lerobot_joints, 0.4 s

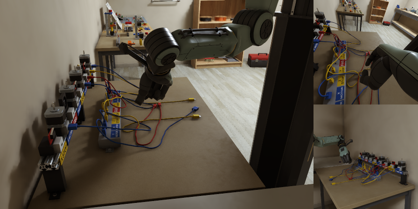R joints -7 13 82 -37 -111 149, 529 -98 93, 30 -28 -91, -78 -62 -7, 6, tips 22 38 129, 24 74 130, 8 52 90, -13 48 79. Torso joints 788. Base. Camera 834 571 434, -42 -80 -43, -88 47 -1
{"j1.pos": -7.0, "j2.pos": 12.8, "j3.pos": 81.5, "j4.pos": -37.2, "j5.pos": -111.0, "j6.pos": 149.0, "grip.pos": 5, "thumb_x.pos": 22.5, "thumb_y.pos": 37.9, "thumb_z.pos": 128.6, "index_x.pos": 23.7, "index_y.pos": 74.2, "index_z.pos": 130.4, "middle_x.pos": 7.8, "middle_y.pos": 52.1, "middle_z.pos": 89.9, "ring_x.pos": -13.5, "ring_y.pos": 48.4, "ring_z.pos": 79.4, "t1.pos": 788.4, "forward.pos": 0.0, "left.pos": 0.0, "turn_left.pos": 0.0}

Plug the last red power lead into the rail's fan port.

{"j1.pos": -0.5, "j2.pos": 9.0, "j3.pos": 77.9, "j4.pos": -31.0, "j5.pos": -113.8, "j6.pos": 161.8, "grip.pos": 5, "thumb_x.pos": 22.6, "thumb_y.pos": 37.6, "thumb_z.pos": 128.7, "index_x.pos": 23.4, "index_y.pos": 74.4, "index_z.pos": 130.4, "middle_x.pos": 7.7, "middle_y.pos": 52.1, "middle_z.pos": 90.0, "ring_x.pos": -13.5, "ring_y.pos": 48.4, "ring_z.pos": 79.3, "t1.pos": 788.4, "forward.pos": 0.1, "left.pos": 0.0, "turn_left.pos": 0.0}
